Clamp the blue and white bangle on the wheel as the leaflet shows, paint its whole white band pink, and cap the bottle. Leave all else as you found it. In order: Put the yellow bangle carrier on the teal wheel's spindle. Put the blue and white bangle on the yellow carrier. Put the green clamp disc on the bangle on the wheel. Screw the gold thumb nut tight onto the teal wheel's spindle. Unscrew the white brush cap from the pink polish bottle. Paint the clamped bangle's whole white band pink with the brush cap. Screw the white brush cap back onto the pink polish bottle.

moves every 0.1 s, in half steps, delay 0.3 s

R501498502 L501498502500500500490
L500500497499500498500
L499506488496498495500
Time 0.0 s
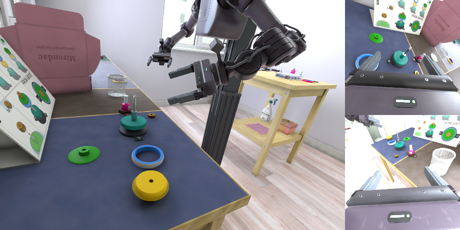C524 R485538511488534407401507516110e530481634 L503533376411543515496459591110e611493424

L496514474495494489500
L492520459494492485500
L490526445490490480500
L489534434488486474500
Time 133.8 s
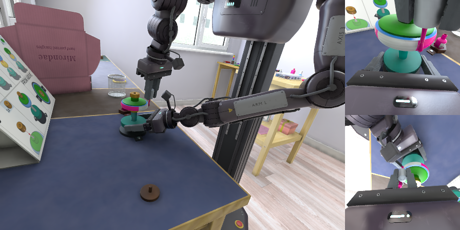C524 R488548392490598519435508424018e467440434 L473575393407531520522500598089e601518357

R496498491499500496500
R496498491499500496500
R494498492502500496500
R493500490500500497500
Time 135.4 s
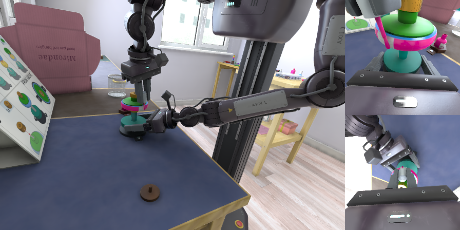C524 R484548383509598520437521425018e467443432 L473575393407531520522500598089e601517357

R490500500498500497500
R490500500499502496500
R490498500499502496500
R488498501498500497500
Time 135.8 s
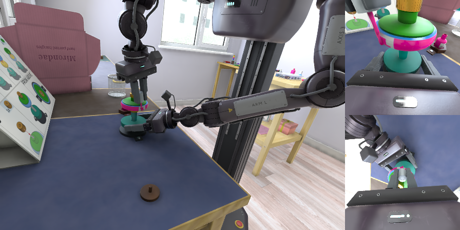C524 R482548381512598518437522425018e467443433 L473575393407531520522500598089e601517357

R488500501496500498500
R490500503498502497500
R491500504498502497500
R492498503
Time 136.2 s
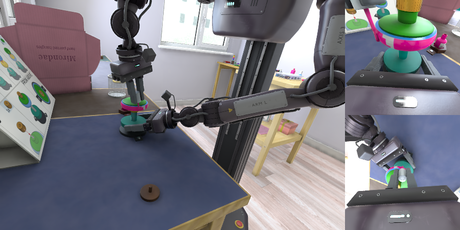C524 R479548380516597515437522425018e466444434 L473575393407531520522500598089e601517357

hold
R499500506
R499500506
R499500506500500500500
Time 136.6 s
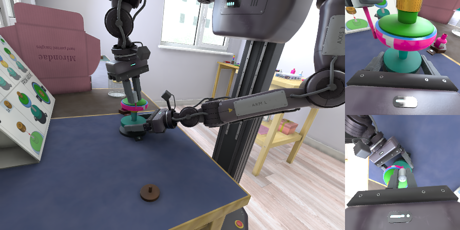C524 R478548379519597513437522426018e465444436 L473575393407531520522500598089e601517357

hold
hold
R505498506500500507500
R508498507499500513500
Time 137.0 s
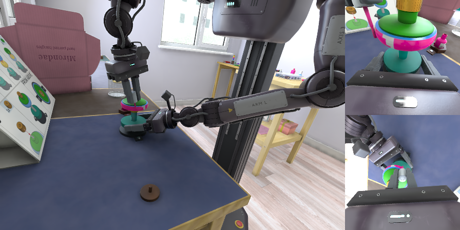C524 R477548379519597513437522426018e465444436 L473575393407531520522500598089e601517357

R509498509495498521500
R511498509493498527500
R515498511491498531500
R517498513491498531500
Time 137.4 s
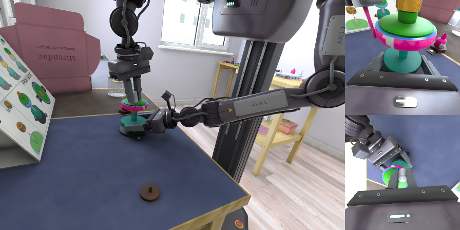C524 R478548379514598511436518425018e465444437 L473575393407531520522500598089e601517357

R518498514490500527500
R518500514489502523500
R515500514490500517500
R512498513491500509500
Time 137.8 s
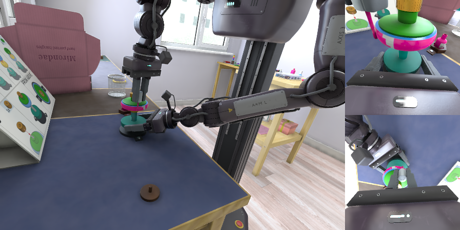C524 R481548381489599502435495424018e464441438 L473575393407531520521500598089e601517357

R511498515495500504500
R511500515496500501500
R509500516497500500500
R508500514496500498500
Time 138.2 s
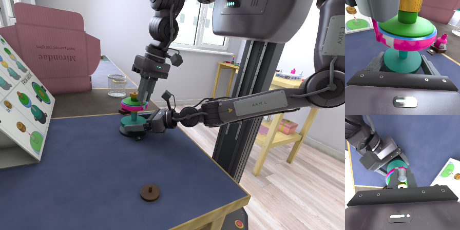C524 R484548382480598494436482425018e464441438 L473575393407531520521500598089e601517357

R508498514496500498500
R509498516497498500500
R507500517496498498500
R505500516496500498500
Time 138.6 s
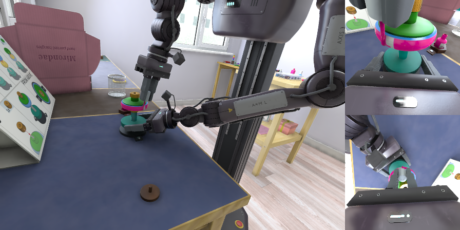C524 R485548384481598490436480426018e463441442 L473575393407531520521500598089e601517357

R503498515496500498500
R503498515496498498500
R505498516496498498500
R503498518498500497500
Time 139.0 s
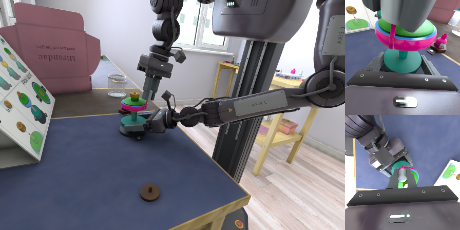C524 R487548387483598486437478426018e461441446 L473575393407531520521500598089e601517357

R502500516498500497500
R501500514496500498500
R501498514496500498500
R501498514498498497500
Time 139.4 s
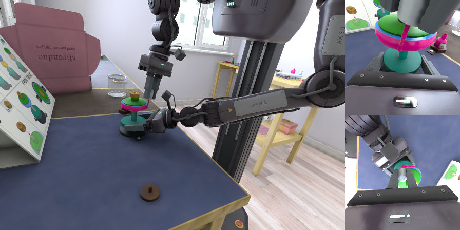C524 R488548389487598482437478426018e459441452 L473575393407531520521500598089e601517357

R499498516498498497500
R499498516499500498500
R498498514498500497500
R497498512499500496500
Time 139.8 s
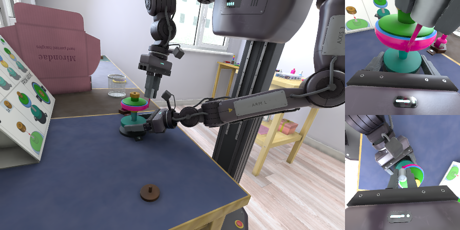C524 R488548392491597479437478426018e458442458 L473575393407531520521500598089e601517357

R497498512499500496500
R498498514498498497500
R501498519498498497500
R504498526500500497500
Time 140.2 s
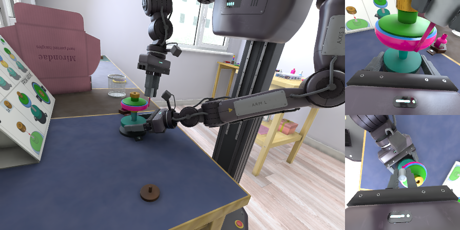C524 R488548394495597478436480426018e458442463 L473575393407531520521500598089e601517357

R502500543505500496500
R492500560509500496500e502510553
R469502570510500497500
R449506572513500498500e509512570
